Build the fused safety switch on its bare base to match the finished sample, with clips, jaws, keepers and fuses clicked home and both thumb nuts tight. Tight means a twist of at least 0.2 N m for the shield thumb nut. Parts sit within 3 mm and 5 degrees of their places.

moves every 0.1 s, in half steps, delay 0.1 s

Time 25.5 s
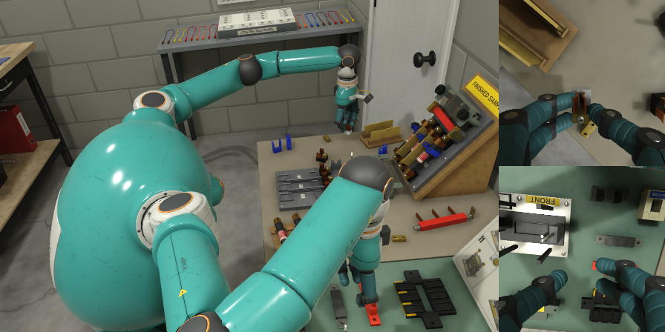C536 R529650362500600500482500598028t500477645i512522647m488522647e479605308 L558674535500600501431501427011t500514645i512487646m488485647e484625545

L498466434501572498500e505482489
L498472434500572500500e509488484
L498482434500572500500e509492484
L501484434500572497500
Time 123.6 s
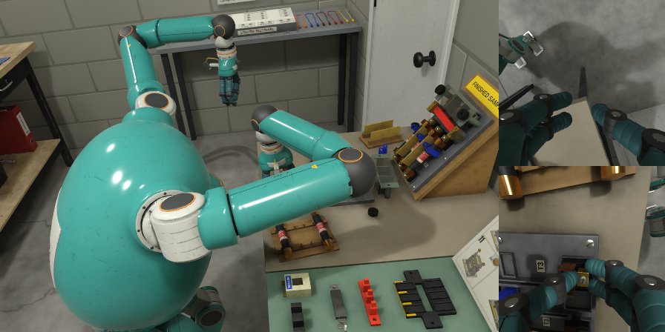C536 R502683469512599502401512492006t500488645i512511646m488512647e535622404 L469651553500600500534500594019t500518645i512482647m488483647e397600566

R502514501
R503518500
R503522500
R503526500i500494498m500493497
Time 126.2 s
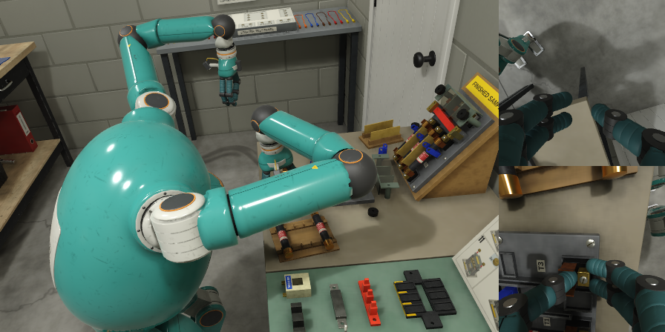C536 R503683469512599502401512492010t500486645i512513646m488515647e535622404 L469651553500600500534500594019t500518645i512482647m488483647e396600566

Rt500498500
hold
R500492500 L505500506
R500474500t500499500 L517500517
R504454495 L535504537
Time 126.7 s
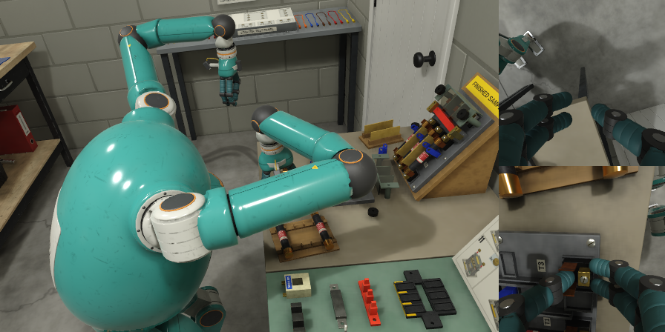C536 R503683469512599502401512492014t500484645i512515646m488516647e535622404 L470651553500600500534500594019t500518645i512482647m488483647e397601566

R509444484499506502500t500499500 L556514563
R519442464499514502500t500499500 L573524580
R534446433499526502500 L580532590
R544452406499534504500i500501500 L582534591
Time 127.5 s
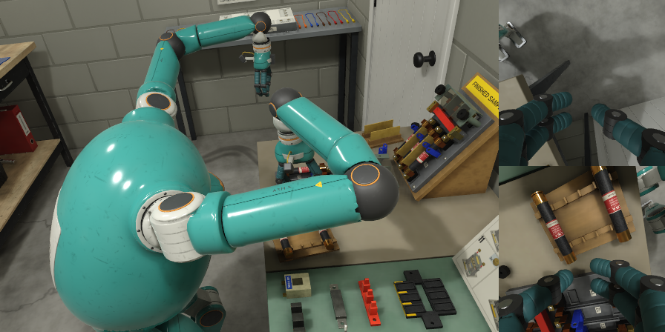C536 R514662443509600499403509523016t500483645i512516646m488516647e535610373 L498661585499600499534501594019t500518645i512482647m488483647e425613574

R538464379499544504500 L547540551
R532466377502542504500 L526528529
R529466375502542504500 L511512513
R526470373500544503500
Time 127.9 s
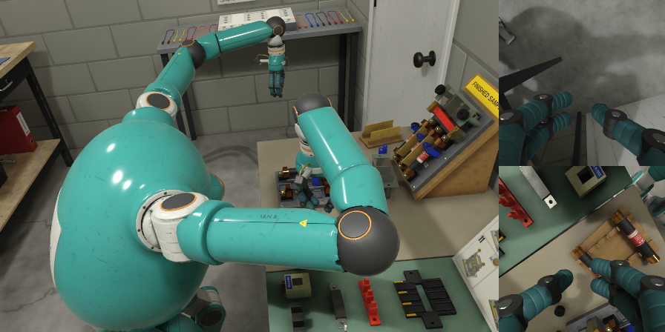C536 R523654417505600498415506553016t500483645i512516646m488516647e525607344 L508670597499600499534501594019t500518645i512482647m488483647e438619573

R523472373500544503500
R518476372500544503500
R514480372502544504500
R512486375502542504500
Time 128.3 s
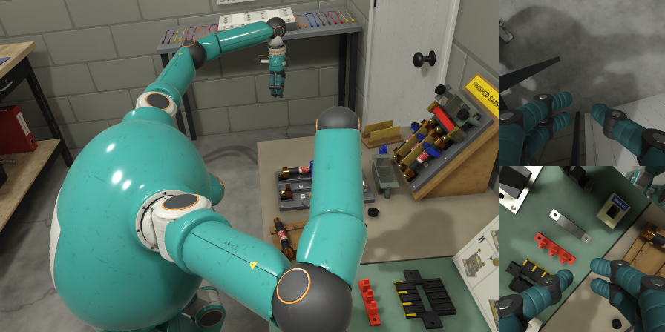C536 R527648393503600499434503575016t500483645i512516646m488516647e504605321 L509670597500600500534500594019t500518645i512482647m488483647e439619573

R507496384502538501500
R505510405500532500500e415494468
R502524440500520500500
R503526472500508500500
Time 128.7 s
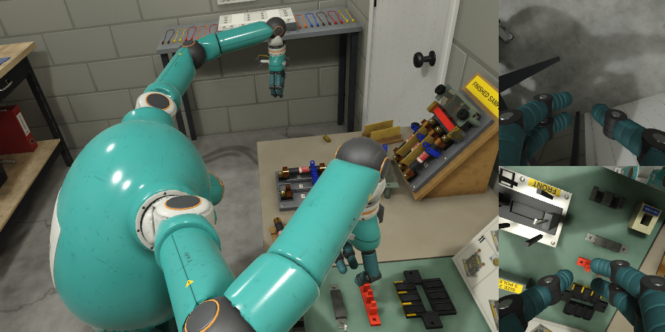C536 R530647365500600500461500592016t500483645i512516646m488516647e481602310 L509670597500600500534500594019t500518645i512482647m488483647e439619573

R501516491
R500506500
hold
hold
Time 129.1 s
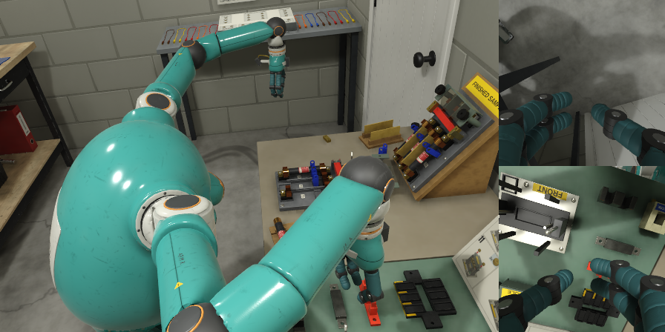C536 R530651362500600501464500593016t500483645i512516646m488516647e477602309 L509670597500600500534500594019t500518645i512482647m488483647e439619573

B500500499
B499502496
B499506491
B498510484
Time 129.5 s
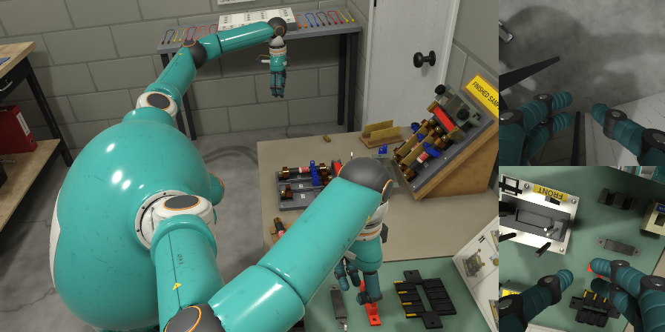C536 R529651361500600500465500594016t500483645i512516646m488516647e477602309 L510670597500600500535500594019t500518645i512482647m488483647e439619573

B497514478
B496517473
B496520468
B496523463
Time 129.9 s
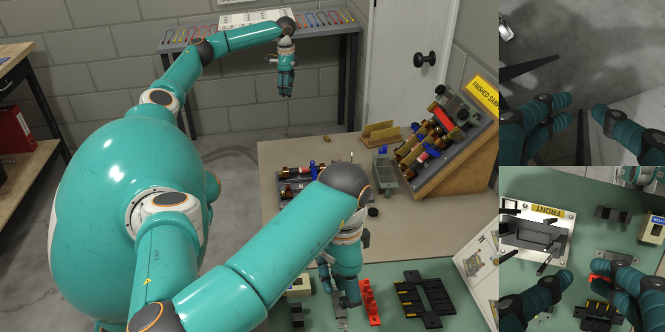C536 R522651360500600500471500596016t500483645i512516646m488516647e466602311 L516670596500600500540500592019t500518645i512482647m488483647e445619577

B496526459
B495529454
B494531450
B494533447
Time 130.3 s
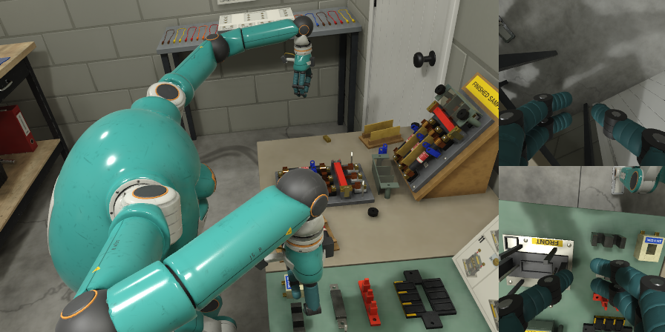C536 R505651358500600500484500599016t500483645i512516646m488516647e446602316 L533670592500600500553500585019t500518645i512482647m488483647e457619582

B494535444
B494537441
B494538439
B494539438
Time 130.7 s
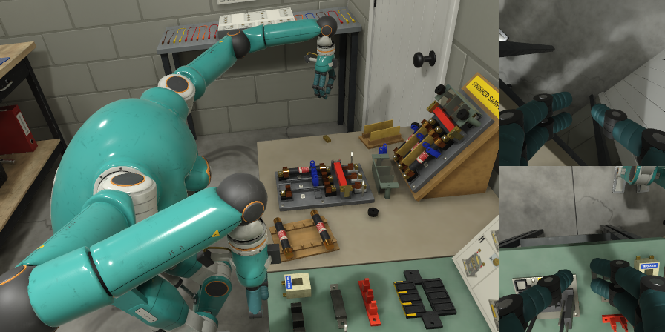C536 R484651358501600500502500600016t500483645i512516646m488516647e419602327 L552670585500600500566500575019t500518645i512482647m488483647e475619588

B493539437
B493539437
B494539437
B494539437
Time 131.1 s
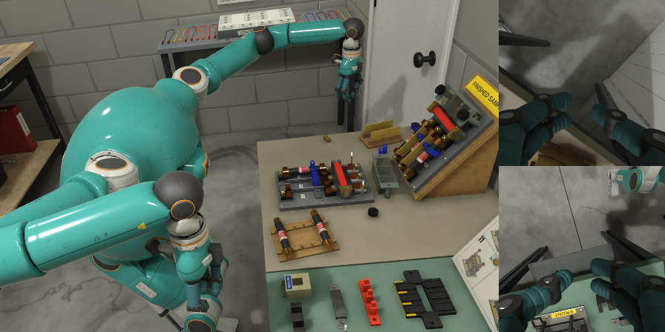C536 R462651363501600500520500598016t500483645i512516646m488516647e392602344 L571670573500600500579500561019t500518645i512482647m488483647e496619590

B494539438
B493537440
B494536443
R500500498 B494534446
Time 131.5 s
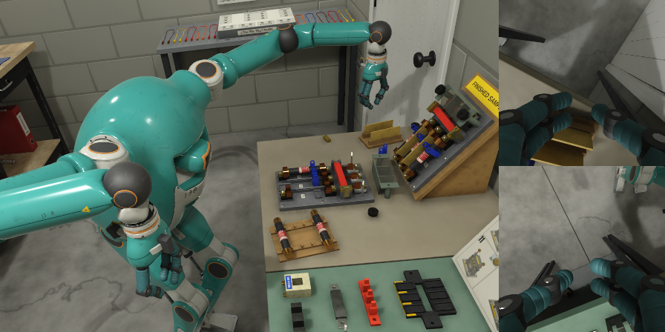C536 R441651372501600500538500593016t500483645i512516646m488516647e369602366 L587670558500600500589500545019t500518645i512482647m488483647e517619588

B494532449
B495530452
B495527456
B495524460
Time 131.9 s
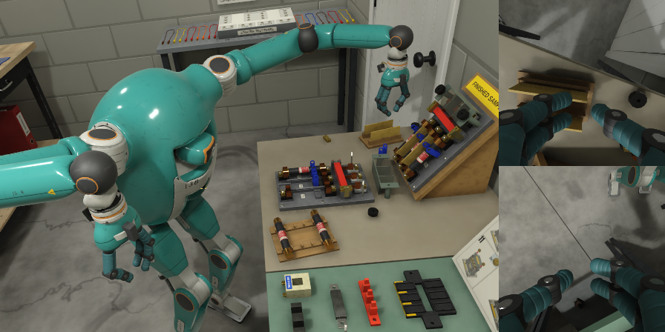C536 R426650382501600500552500586016t500483645i512516646m488516647e353602388 L598670544500600500595500531019t500518645i512482647m488483647e534619584

B496522465
B497519470
B497515476
B497511482
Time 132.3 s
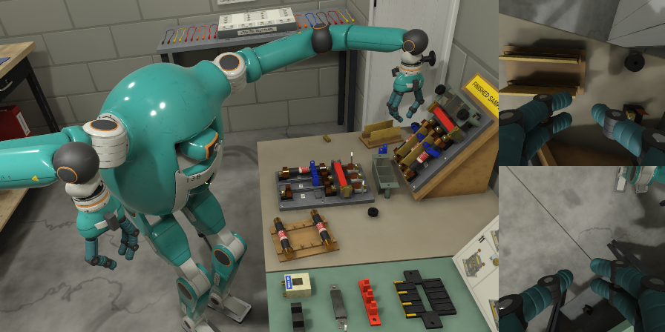C536 R418650389501600500559500581016t500483645i512516646m488516647e345602404 L604670534500600500597500523019t500518645i512482647m488483647e545619580

B498508488
B499504493
hold
hold
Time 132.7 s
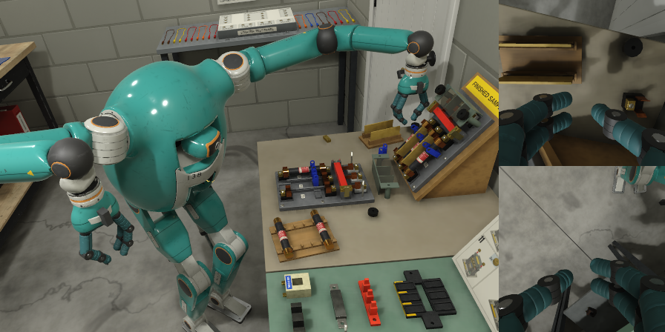C536 R414650392501600500562500578016t500483645i512516646m488516647e342602410 L606670530500600500598500518019t500518645i512482647m488483647e549619578

hold
hold
hold
L520506502500500496500
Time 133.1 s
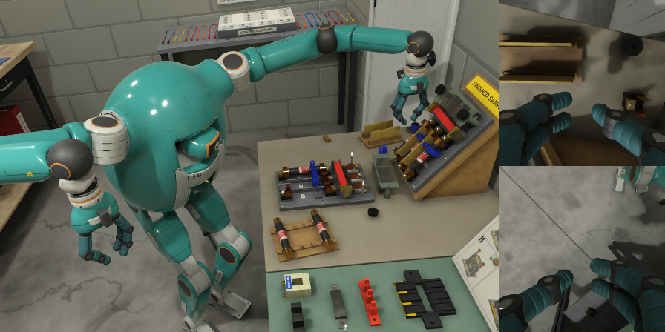C536 R414651392501600500562500578016t500483645i512516646m488516647e341602410 L606670530500600500598500519019t500518645i512482647m488483647e549619578

L543514503500500491500
L571524504503498486500
L589532505504498483500
L576536504504500485500
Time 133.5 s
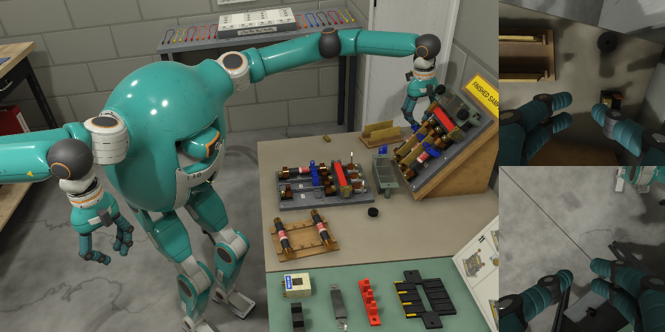C536 R414651392501600500562500578016t500483645i512516646m488516647e341602410 L617673531507600501598493519019t500518645i512482647m488483647e551622573

L552530504503500488500
L526516504
hold
hold
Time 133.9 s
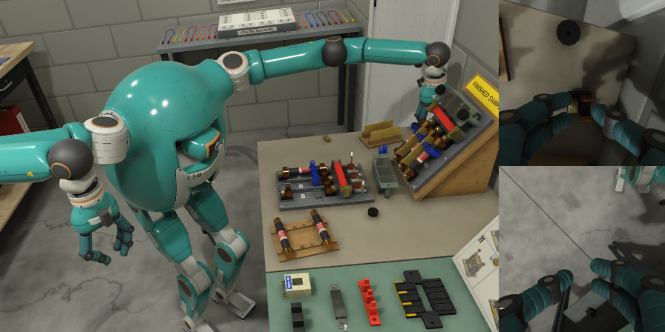C536 R414651392500600500562500578016t500483645i512516646m488516647e341602410 L627679532513599503597486519019t500518645i512482647m488483647e553625565

hold
L496502486
L491502475
L491500480
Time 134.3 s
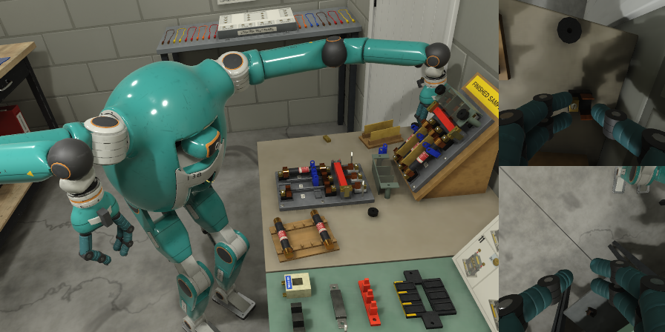C536 R414651392501600500562500578016t500483645i512516646m488516647e341602410 L626679531514599503597486520019t500518645i512482647m488483647e553626565

hold
hold
L500500500
L500502500500502500500
L500510500
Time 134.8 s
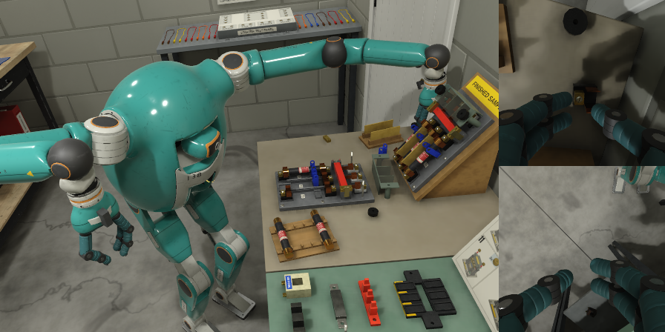C536 R414651392500600500562500578016t500483645i512516646m488516647e341602410 L625679528514599503597486519019t500518645i512482647m488483647e553626564

L500522500500502500500
L499534498500502500500
L499540498500502500500
L500530500
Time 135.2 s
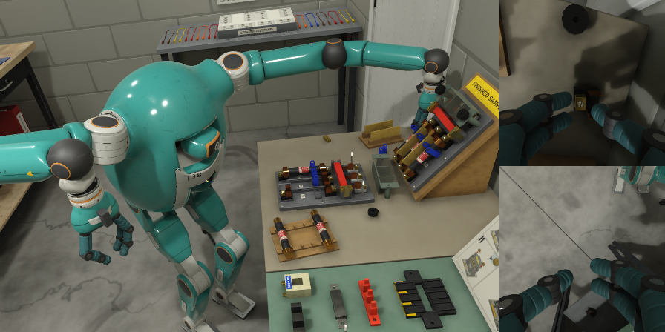C536 R414651392501600500562500578016t500483645i512516646m488516647e341602410 L625683528514599503597486518019t500518645i512482647m488483647e553628564

L500516500
Lt500497501i500505500m500504500
Lt500496501m500505500
Li500505500m500505500
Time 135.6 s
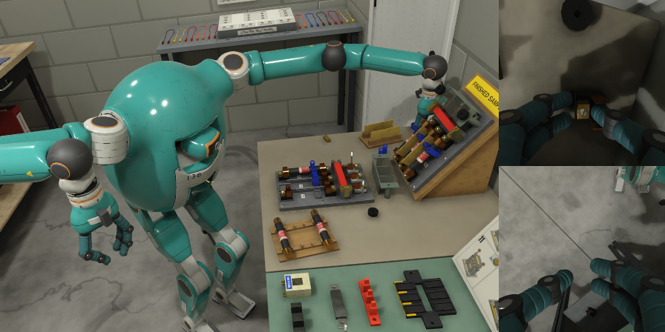C536 R414651392501600500562500578016t500483645i512516646m488516647e341602410 L625686528514599502597485518018t500518645i512483647m488483647e553629565

Lt500495500i500505500m500504500
L498510501t500496498i500503499m500502499
Lt500493497i500504498m500504498
hold
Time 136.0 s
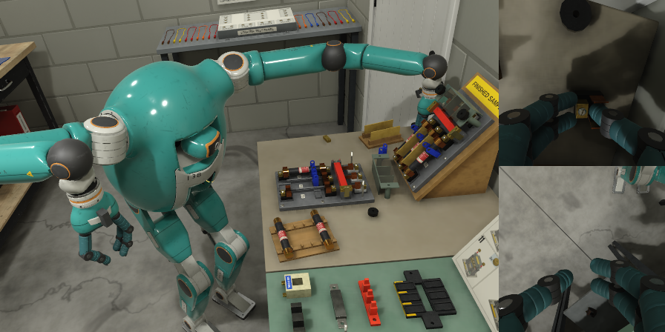C536 R414651392501600500562500578016t500483645i512516646m488516647e342602410 L626686528515599502597485518012t500516646i512487647m488488647e553629565

Li500504498
hold
Li500504499
hold
L497504499
L490490498
L477470493
L447448479500502500500t500494498i500505498m500504499e492464541
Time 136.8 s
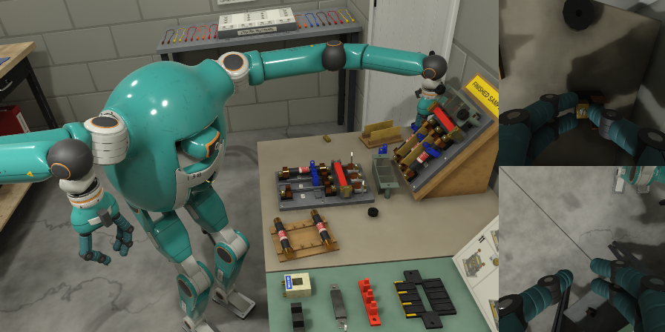C536 R414651392500600500562500578016t500483645i512516646m488516647e341602410 L625686528514599503597486517008t500514645i512488647m488489646e553629565

L414440468500504500500
L391448460501504502500
L381460458501504502500
L378468455
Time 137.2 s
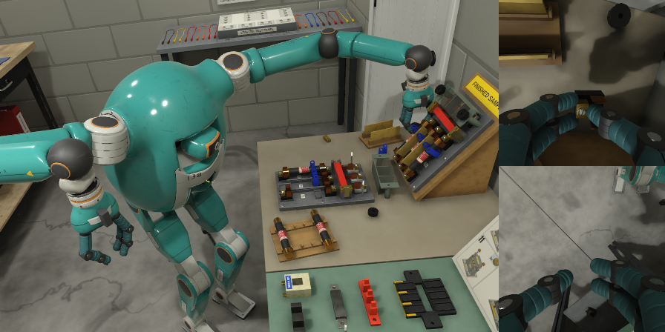C536 R414650392501600500562500578016t500483645i512516646m488516647e341602410 L611676523515599502598485515008t500513645i512488646m488490646e550621575

L375474454499504503500
L374478452501504502500
L374482452501504502500e501486493
L374484450499504503500
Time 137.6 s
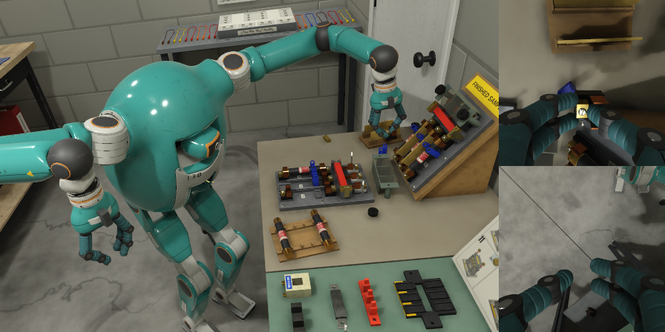C536 R414651392500600500562500578016t500483645i512516646m488516647e342602410 L582669512515599503598485512008t500513645i512488646m488490646e548618580

L374488450499504503500
L372494451501506502500
L374496452500506500500
L374500452500504500500e515504430
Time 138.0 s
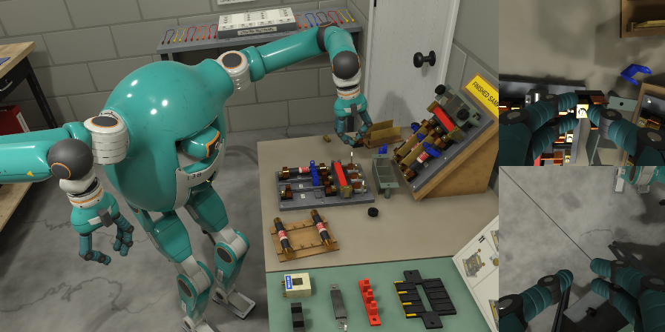C536 R414651392500600500562500578016t500483645i512516646m488516647e341602410 L555667501515599502599485509007t500513645i512488646m488490646e550617574

L374504452501504502500e513506409
L374510452501504502500e509512396
L376518451501504502500e503516387
L382528455499504503500e492518386
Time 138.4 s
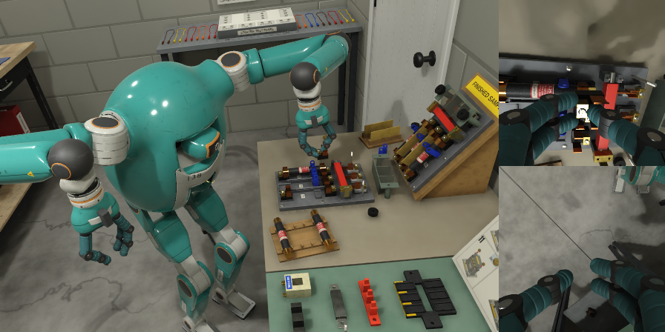C536 R414651392500600500562500578016t500483645i512516646m488516647e342603410 L531667492515599502599485506007t500513645i512488646m488490646e553619555

L394540461498504501500
L428544475
L462542488
L487526495501500502500
